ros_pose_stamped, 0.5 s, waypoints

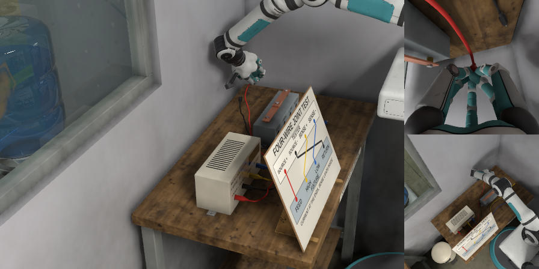R 674 -249 140, -21 -69 -69, 29 -72 63, 0, tips 0 -11 146, 18 2 145, 3 0 140, -5 8 144, -8 -3 144. Base. Camera -12 1611 1069, 38 -77 -51, -91 -42 -5
pose: {position: {x: 0.6743, y: -0.2493, z: 0.1399}, orientation: {x: 0.915, y: 0.097, z: -0.155, w: 0.359}}
gripper: {position: 0.0000}
thumb: {thumb_x: 0.0000, thumb_y: -0.0110, thumb_z: 0.1457}
index: {index_x: 0.0176, index_y: 0.0016, index_z: 0.1448}
middle: {middle_x: 0.0031, middle_y: -0.0002, middle_z: 0.1396}
ring: {ring_x: -0.0046, ring_y: 0.0080, ring_z: 0.1441}
little: {little_x: -0.0081, little_y: -0.0031, little_z: 0.1442}
base: {forward: 0.0000, left: 0.0000, turn_left: 0.000}

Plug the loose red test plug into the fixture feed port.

pose: {position: {x: 0.6744, y: -0.2495, z: 0.1526}, orientation: {x: 0.915, y: 0.096, z: -0.155, w: 0.360}}
thumb: {thumb_x: 0.0000, thumb_y: 0.0021, thumb_z: 0.1377}
index: {index_x: -0.0004, index_y: -0.0003, index_z: 0.1347}
middle: {middle_x: -0.0030, middle_y: -0.0043, middle_z: 0.1348}
ring: {ring_x: 0.0039, ring_y: -0.0058, ring_z: 0.1333}
little: {little_x: 0.0069, little_y: 0.0019, little_z: 0.1341}
